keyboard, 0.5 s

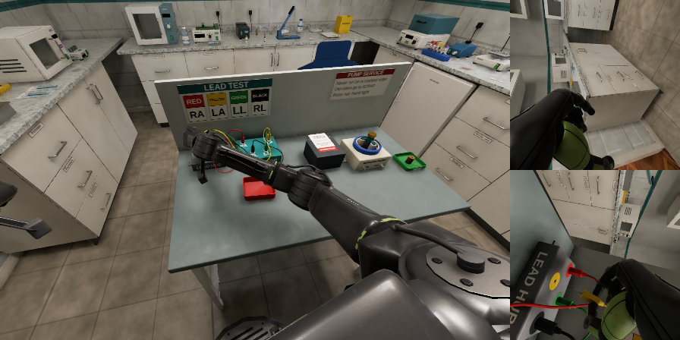R -194 450 594, 21 52 83, -97 0 24, 3, tips 18 34 106, 19 58 108, 6 45 63, -10 43 56, -22 42 51. L -547 355 206, -69 71 -13, 18 0 -98, 47, tips 15 -4 123, 15 -89 124, 6 -43 74, -10 -40 66, -22 -39 59. Base. Camera 557, 0 71 70, 100 0 0

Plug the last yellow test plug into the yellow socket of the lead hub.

R> a5 f34 w3 l2 x3 L> x1
